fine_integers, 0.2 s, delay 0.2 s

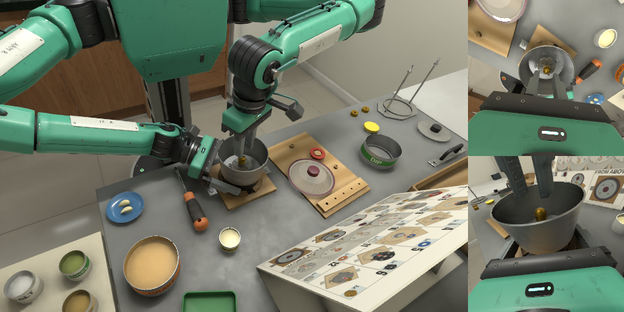R 559 0 38, 63 73 -26, 76 -65 -1, 110. L 558 2 126, -1 0 -100, 39 -92 0, 27. Base. Camera 906 -230 550, -58 35 -74, 46 89 6
55901,36,3847,-19580,-8905,-15037,10957,55818,191,12629,30786,6222,-104,2701,0,0,0

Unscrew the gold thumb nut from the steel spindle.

55912,48,3832,-19580,-8903,-15035,10957,55805,230,12580,31426,-121,-47,2701,0,3,4
